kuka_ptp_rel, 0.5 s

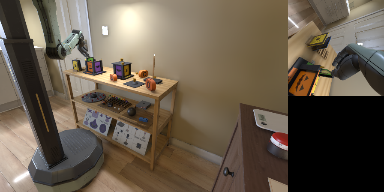R joints -38 -6 121 8 -67 -58, 452 308 951, 55 -5 -83, 9 100 -1, 10, tips 16 37 149, 28 67 148, 5 66 147, -13 48 80. Torso joints 741. Base. Camera -273 -1096 1185, 69 59 -42, 66 -75 3

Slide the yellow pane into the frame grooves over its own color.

PTP_REL {A1 -15.15, A2 2.76, A3 -3.07, A4 -27.15, A5 -3.87, A6 33.40}
GRIP(9.6)
SET_thumb({thumb_x -1.1, thumb_y -13.9, thumb_z 4.9})
SET_index({index_x 2.3, index_y 4.5, index_z 1.5})
SET_middle({middle_x 2.0, middle_y 5.2, middle_z 2.0})
SET_base({forward -0.2, left 0.0, turn_left 0.11})
